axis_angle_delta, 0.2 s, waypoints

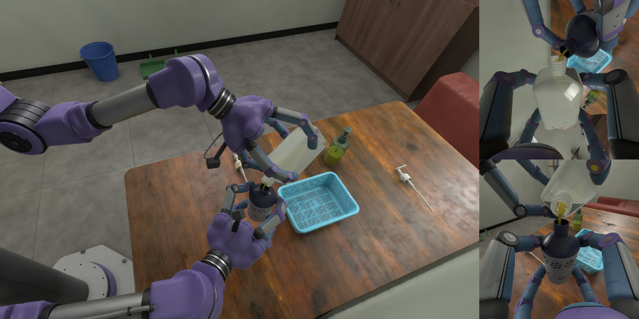R 818 50 909, 56 78 -27, 46 -57 -68, 81, tips 0 -51 178, 52 4 178, 1 49 178, -49 -3 178. L 883 106 1030, 77 -27 -58, -60 0 -80, 98, tips 0 59 179, 60 -4 178, 4 -58 178, -59 4 178. Camera 729 -221 1471, 7 59 -80, 100 -8 3

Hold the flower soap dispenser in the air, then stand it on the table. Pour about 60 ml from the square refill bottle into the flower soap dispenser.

right position: 0.0 0.0 0.0; gripper: 6.6; thumb: 0.1 1.0 -0.3; index: -1.5 -0.4 -0.4; middle: -0.2 -1.4 -0.4; ring: 1.3 0.2 -0.4
left position: -0.1 0.0 0.1; rotation: 0.37 -0.93 0.00 0.7; gripper: 8.3; thumb: 0.0 -1.1 -0.2; index: -1.6 0.4 -0.3; middle: -0.4 1.5 -0.3; ring: 1.6 -0.4 -0.3
